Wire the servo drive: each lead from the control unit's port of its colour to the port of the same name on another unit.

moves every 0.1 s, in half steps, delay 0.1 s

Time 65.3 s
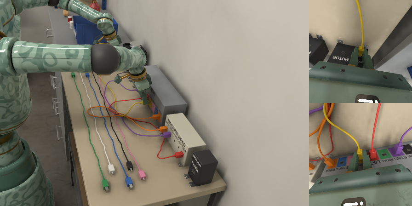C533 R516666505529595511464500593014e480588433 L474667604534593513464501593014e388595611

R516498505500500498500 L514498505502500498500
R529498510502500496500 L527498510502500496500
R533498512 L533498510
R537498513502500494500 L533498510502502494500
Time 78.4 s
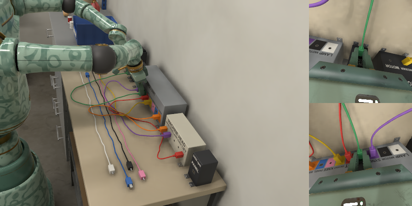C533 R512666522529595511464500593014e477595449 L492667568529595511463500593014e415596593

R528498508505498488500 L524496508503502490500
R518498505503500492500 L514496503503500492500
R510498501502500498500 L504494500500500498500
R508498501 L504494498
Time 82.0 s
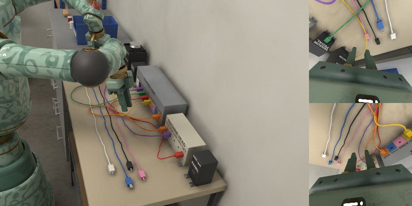C533 R499650464531594485542501591026e477580404 L455651572513595530407501537026e399585605

R488504411498536498500 L447506512500464502500
R488506411498536498500 L447510510500464500500
R488510413498536500500 L447512510500464500500
R490514415498536500500 L449516511500466500500
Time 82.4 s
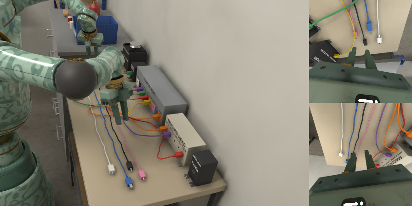C533 R497652444527594477565500576026e472581390 L443653574504595532401501511026e394586608

R490516415498536498500 L451520511500466500500
R490520415498536498500 L453526509498464502500
R489526419498536500500 L455530509498464502500
R491532427498534500500 L461532507500468500500
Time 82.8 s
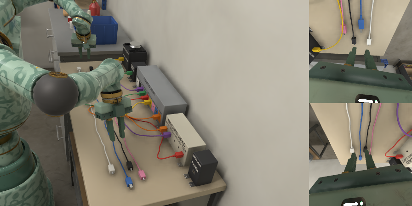C533 R495656426520593470583500556026e464585377 L433657577495595531401500484026e388589610

R490534437498530498500 L470534506500470500500
R493534451498522498500 L478532503500478500500
R494532468500514500500 L486528501500486500500
R497520484500506500500 L494516502
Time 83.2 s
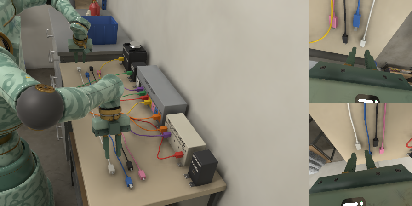C533 R494663414514593466592500538026e458589370 L427664577489595530406500466026e385594612

R498506496 L498504502500498500500
hold
hold
hold
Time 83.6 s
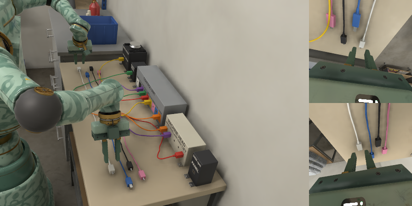C533 R493665413514593466593500537026e457590369 L427666578489595529407500464026e385596612

R498518502 L498520496
R496536504 L496538494
R498540502500502500500 L496540496
R500530502 L498530500
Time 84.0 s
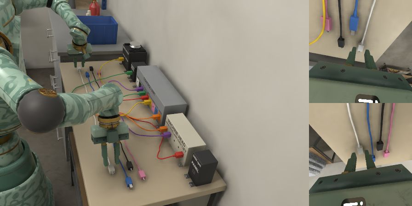C533 R493670413514593465593500537026e458591370 L426671577488595529407500464026e386598611

R498516500 L498516500
hold
hold
R500498500500500500474 L500500500500500500474
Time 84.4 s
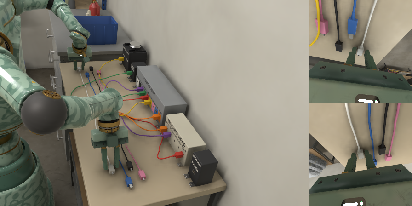C533 R493674413513593465593500536026e459593371 L426674577489595529407500464026e386600611

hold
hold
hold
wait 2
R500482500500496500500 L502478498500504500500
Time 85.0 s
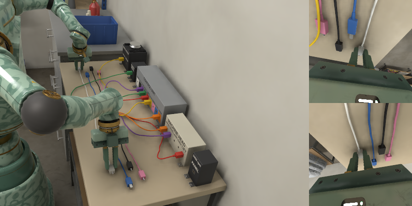C533 R493673413513593465593500536016e459593371 L426674577488595529407500463016e386600611

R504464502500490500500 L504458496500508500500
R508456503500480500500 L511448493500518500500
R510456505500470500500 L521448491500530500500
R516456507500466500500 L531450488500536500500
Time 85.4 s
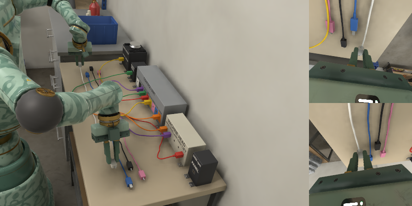C533 R494666414517593467589500546016e458591369 L428666576492595530404500473016e386596611

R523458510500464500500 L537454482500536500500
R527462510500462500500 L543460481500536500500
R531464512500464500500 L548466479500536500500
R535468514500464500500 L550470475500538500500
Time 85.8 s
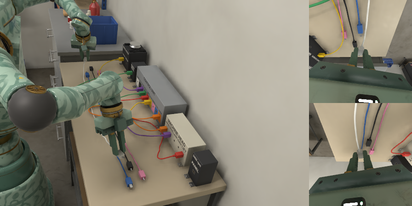C533 R499657416525593473572500569017e455588367 L437657573500595531400500501016e391589609

R539472517500464498500 L552476475500538500500
R541478517500464498500 L554482476500536500500
R541482517500464500500 L556486476500536500500
R543486519500464500500 L556488474500536498500
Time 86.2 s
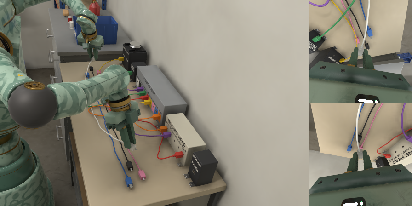C533 R508652419532593481551500586016e455587368 L448652567508595530404499528016e398585605

R545490519502464500500 L556490474500536498500e529502480
R545494519502464498500 L556494474500538498500
R545498519500464498500 L558498476500538500500
R543502519500464500500 L556502476500536500500
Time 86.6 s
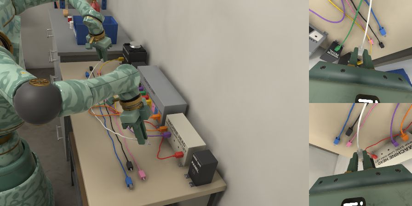C533 R518650424536593490526500597016e457586370 L461651562517595527416500554016e405585601

R543504519500464500500 L558506476500536498500
R543506519500462498500 L556508476500536498500
R543510519502462498500e515496517 L556510478500536500500
R541514519502464500500e517500519 L556514480500538500500
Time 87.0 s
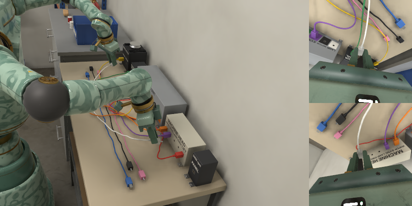C533 R527652428537593500498500600016e461586373 L474652557523595521433500575016e411586596

R539518517500466500500e517506519 L553518482500538498500
R533522514500466498500e517508519 L549524487500534498500
R529520514500468498500e515510517 L543526489500530498500
R521522511500478500500e515514517 L532528494500522500500
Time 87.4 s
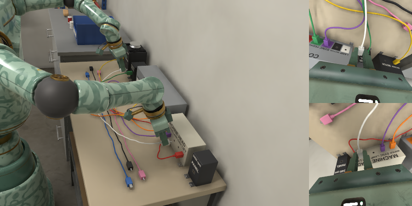C533 R535656432536593510472500596016e464586377 L485657554528595514456500590016e416589592

R517522509500486500500e513508517 L524526500500514500500
R512512505e507506511 L512514503
Re500502502
hold
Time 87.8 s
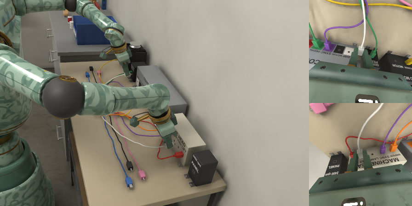C533 R539660433534593513464500593016e467588381 L490661553529595511464500593016e418593589

hold
R498500500500500500500
hold
hold
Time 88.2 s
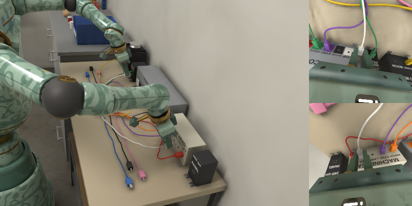C533 R539660433535593513464500593016e467588380 L490661553529595512464500593016e418592589

R486504523 L506504472
R477512547 L515514449
R487524547 L523524455
R502528536 L526528478
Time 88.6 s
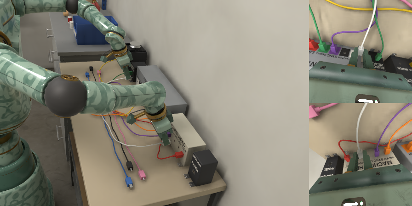C533 R536662439535593513464500593016e468589382 L492663547529595512464500593016e421593585

R512518523 L522518496
R517504511 L520504503
R516498507 L516498505
R514498505 L516498505
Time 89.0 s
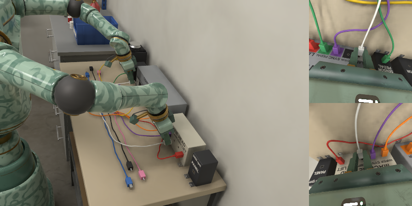C533 R539665444535593513464500593016e471590387 L497667546529595512464500593016e425596580

R518498507500500498500 L520500507500500496500
R525498510502500496500 L525498510
R533500512 L533498514502502494500
R535500512502498494500 L535500514
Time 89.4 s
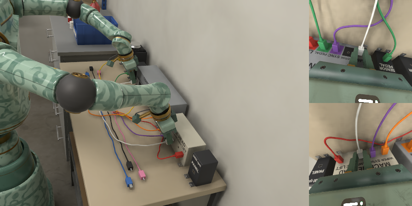C533 R540665445534593514464499593016e473591390 L499667547529595511463500593016e426597578

R533500512503498490500 L535500512503502490500
R526500508503500488500 L526500508503500488500
R518500505503500492500 L518500505503500492500
R508500503500498496500 L508500503500500496500
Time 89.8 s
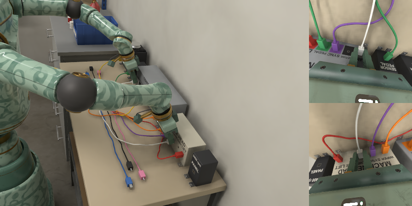C533 R542665445535593514464500593016e473592392 L500667547530595512464500593016e426597578

R506500502500498498500 L506500500
L508500503500500498500
R508500503 L508500503
hold
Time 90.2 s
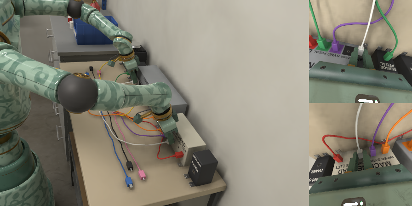C533 R542665445535593513464500593016e473591391 L500667547529595512464500593016e426597578

hold
R502500500 L502500500
R498498500 L498498498
R496498500500500500500 L496498498
L496498498500500500500
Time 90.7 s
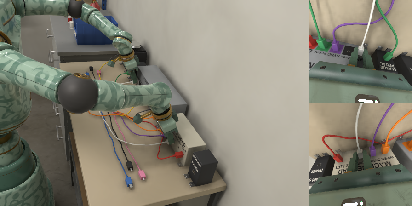C533 R542665445535593513464500593016e473591390 L500667547530595512464500593016e426596579

hold
hold
R496498498500500500510 L496498498500500500510
hold
hold
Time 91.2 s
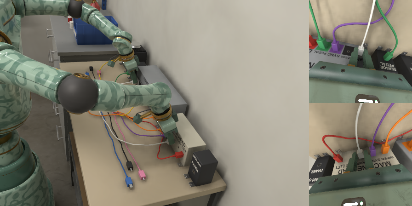C533 R541665445535593513464500593026e472591390 L500667547530595512464500593025e426596579

hold
R498498500 L498498500
R494484500 L494484500
R490468495 L488466497500498500500e495486512
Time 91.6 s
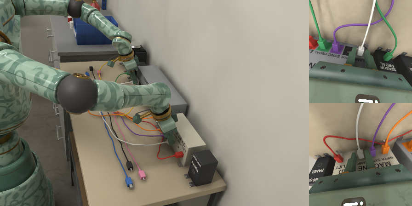C533 R541665445535593513464500593026e472591389 L500666547530595512464500593026e425596579

R483462491500510500500 L474458502498492500500
R477466486500520500500 L461460509500482500500
R473468484500528500500 L455464517500472500500
R473474482500534500500e489480485 L450472523500464500500
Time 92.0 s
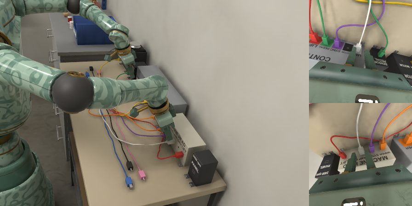C533 R538658443536593511471500596026e470588386 L495659547529595514458500591026e423592583

R473478480500538500500e491478489 L448476527500462500500
R471478478500538500500e493484491 L448480531500460502500
R470480476500538502500 L448482533498460502500
R468484474500538502500 L448488533498462500500
